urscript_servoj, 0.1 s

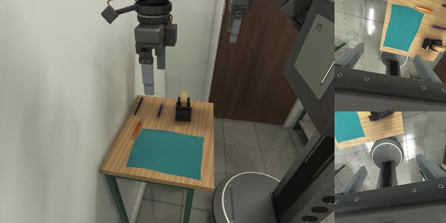R joints 130 24 -84 127 -84 42 -162, 357 -141 374, 1 0 -100, 0 -100 0, 110. L joints 130 17 -116 83 -84 39 149, 553 194 369, 0 0 -100, 0 -100 0, 110. Torso joints 700. Base. Camera 453 583 589, 14 -76 -63, -98 -18 0
servoj([2.2628, 0.4208, -1.4630, 2.2230, -1.4595, 0.7331, -2.8316]) # right
rq_move(0) # right
servoj([2.2749, 0.3042, -2.0286, 1.4470, -1.4610, 0.6845, 2.5933]) # left
rq_move(0) # left
set_torso([0.700])
set_base([0.000, 0.000, 0.0000])

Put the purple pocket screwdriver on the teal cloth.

servoj([2.2644, 0.4208, -1.4607, 2.2258, -1.4587, 0.7357, -2.8278]) # right
servoj([2.2773, 0.3089, -2.0261, 1.4531, -1.4623, 0.6841, 2.5955]) # left
set_base([0.022, 0.001, 0.0774])
